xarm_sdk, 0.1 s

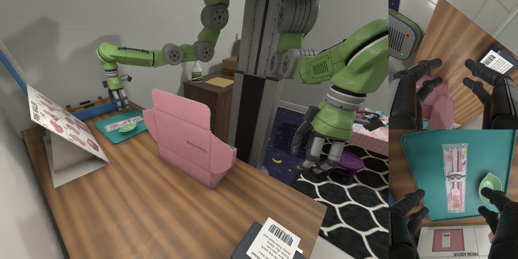R 598 -416 898, 0 0 -100, 11 99 0, 92, tips 18 -54 147, 18 54 147, -18 54 147, -18 -54 147. L 504 442 989, 7 -10 -99, 85 52 1, 37, tips 18 26 146, 18 -27 146, -18 -27 147, -18 26 146. Base. Camera 929 478 1287, -60 -60 -54, -70 71 -1
right.set_servo_cartesian([597.6, -415.6, 897.8, 179.9, -0.1, 174.0])
right.set_gripper_position(622)
right.move_thumb(18.1, -54.4, 146.8)
right.move_index(18.4, 53.9, 146.7)
right.move_middle(-18.4, 53.6, 146.9)
right.move_ring(-18.4, -54.1, 146.7)
left.set_servo_cartesian([503.7, 441.5, 989.1, 179.6, 6.7, 121.5])
left.set_gripper_position(248)
left.move_thumb(18.3, 26.2, 146.4)
left.move_index(18.4, -26.5, 146.2)
left.move_middle(-18.4, -26.8, 146.9)
left.move_ring(-18.4, 25.9, 146.1)
base.move(0.0, 0.0, 0.0)

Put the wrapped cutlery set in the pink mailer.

right.set_servo_cartesian([599.3, -416.3, 848.6, 179.9, 0.1, 174.0])
right.set_gripper_position(624)
right.move_thumb(18.1, -54.6, 146.8)
right.move_index(18.4, 54.3, 146.7)
right.move_middle(-18.4, 53.5, 146.8)
right.move_ring(-18.4, -54.6, 146.6)
left.set_servo_cartesian([504.5, 440.9, 988.9, 179.6, 6.7, 121.5])
left.set_gripper_position(251)
left.move_thumb(18.3, 26.5, 146.5)
left.move_index(18.4, -26.8, 146.2)
left.move_middle(-18.4, -26.7, 147.0)
left.move_ring(-18.4, 26.2, 146.2)
base.move(0.0, -0.1, 0.0)
